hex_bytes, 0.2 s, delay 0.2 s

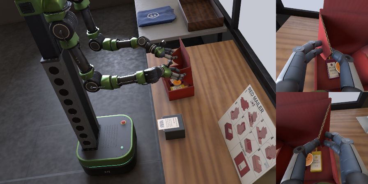R 118 1064 1294, 88 45 15, 15 2 -99, 1, tips 0 -5 144, 12 15 147, -12 10 144. L 98 1064 1488, 89 45 2, 4 -3 -100, 0, tips 0 12 144, 12 -7 145, -12 -4 145. Base. Camera 1235, -10 67 74, 99 15 0

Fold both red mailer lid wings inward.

7478047CA7FC8BE831FFF8008008008008008008008008007407F87CC8048B47DFFFF8008008008008157EC800800800800800800
